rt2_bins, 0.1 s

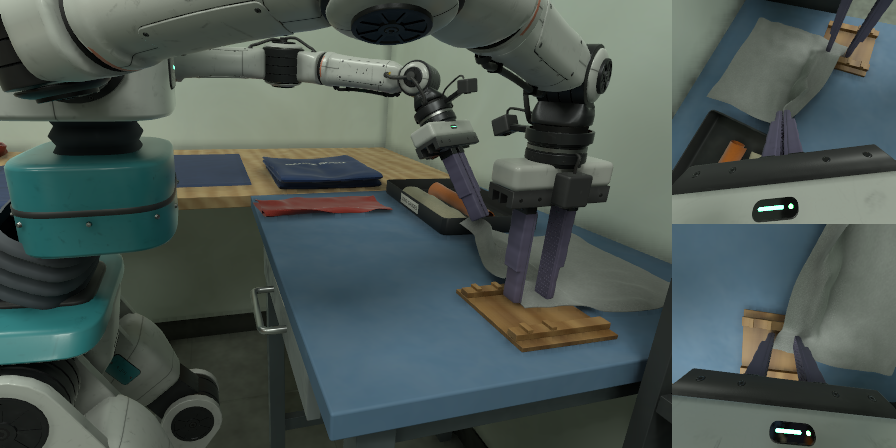R 562 -309 841, 2 3 -100, 100 -6 2, 36. L 627 -98 877, 25 -50 -83, -90 -44 0, 2. Base. Camera 163 -715 1087, 30 90 -31, 95 -31 3

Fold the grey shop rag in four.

0 129 128 128 128 128 128 202 128 128 128 128 128 128 254 128 128 128
